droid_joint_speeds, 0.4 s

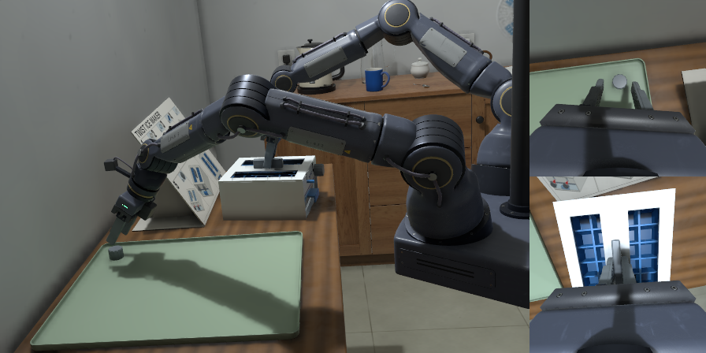R joints -16 60 9 63 -32 52 9, 634 15 125, 25 13 -96, 47 -88 0, 13. L joints 26 61 19 54 -67 37 41, 728 445 67, 51 28 -82, 43 -90 -4, 50. Torso joints 519. Base. Camera -455 1190 612, 65 -69 -31, -75 -66 -10

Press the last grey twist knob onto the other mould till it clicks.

[0.00, 0.00, 0.00, 0.00, 0.00, 0.00, 0.00, 1.00, 0.00, 0.04, 0.01, -0.07, 0.05, 0.01, 0.06, 0.54, 0.000, 0.000, 0.000, 0.000]
